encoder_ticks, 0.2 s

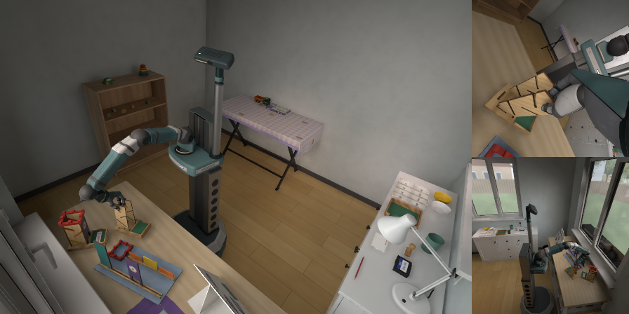R joints -12 63 60 99 160, 559 107 205, -15 18 -97, -88 -48 5, 1, tips 14 38 124, 21 53 125, 4 55 124. Torso joints 704. Base. Camera 831 1226 1284, -59 -58 -56, -74 67 8
1907,2768,2727,3170,3863,1,14,38,124,21,53,125,4,55,124,704,0,0,2048

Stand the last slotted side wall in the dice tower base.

1907,2776,2725,3166,3863,0,16,51,119,20,45,121,4,50,122,704,0,0,2048
